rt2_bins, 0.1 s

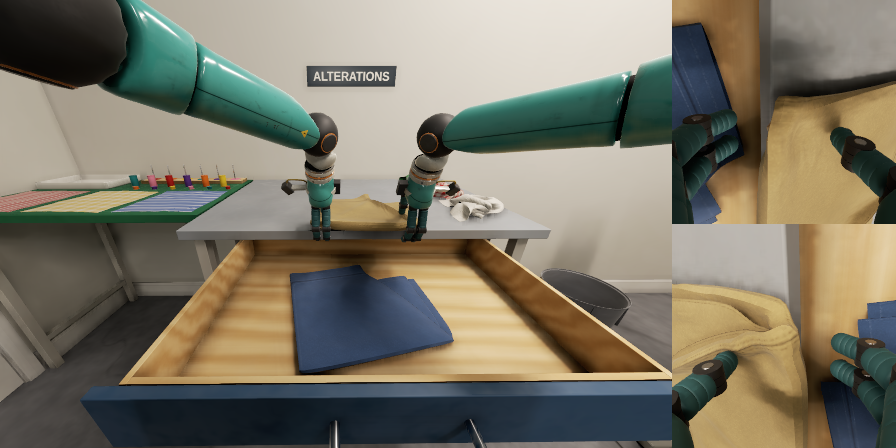R 720 -179 782, 46 0 -89, -89 0 -46, 73, tips 0 -46 146, 12 45 147, -12 45 146. L 725 32 783, 46 0 -89, 89 -1 46, 73, tips 0 46 146, 12 -44 146, -12 -45 147. Base. Head 0 23. Camera 195 0 1001, 92 0 -39, 0 -100 0

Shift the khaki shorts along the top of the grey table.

0 128 128 128 128 128 128 106 128 128 128 128 128 128 128 128 128 128 128 128 128 128 128 105 128 128 128 128 128 128 128 128 128 128 128 128 128 128
